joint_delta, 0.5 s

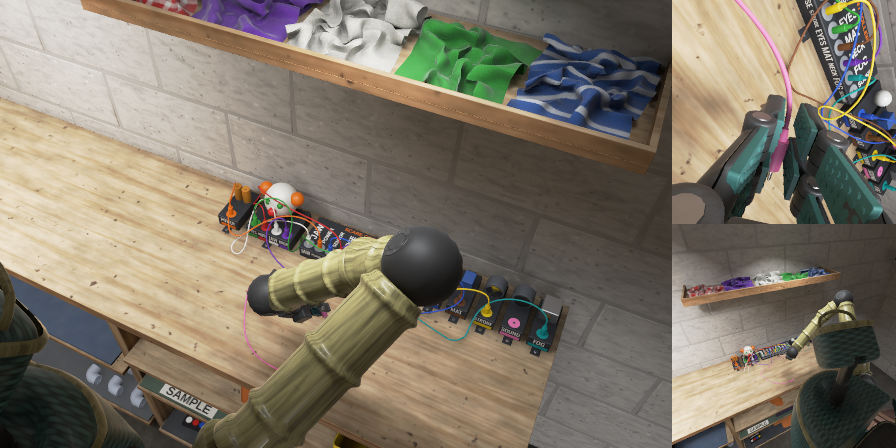R joints 130 32 29 131 53 60 71, 670 -224 1009, 56 -25 -79, 41 -74 53, 11. Torso joints 732. Camera -117 -545 2249, 63 22 -75, 33 -95 0

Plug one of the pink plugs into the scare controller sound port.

R455586493472229619730489
